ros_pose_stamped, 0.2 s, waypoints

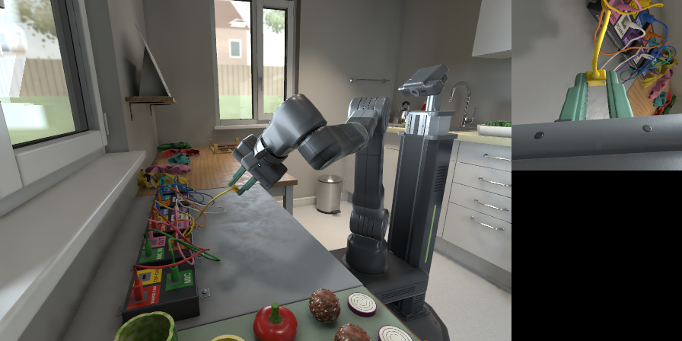R 595 155 921, 39 -59 -70, 62 -40 68, 19. Base. Camera 712 714 1103, -27 -93 -25, -96 28 -2
pose: {position: {x: 0.5947, y: 0.1555, z: 0.9205}, orientation: {x: 0.834, y: 0.394, z: 0.055, w: 0.382}}
gripper: {position: 0.0190}
base: {forward: 0.0000, left: 0.0000, turn_left: 0.000}

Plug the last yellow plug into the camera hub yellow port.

pose: {position: {x: 0.6181, y: 0.1937, z: 0.9328}, orientation: {x: 0.864, y: 0.329, z: 0.145, w: 0.353}}
gripper: {position: 0.0000}
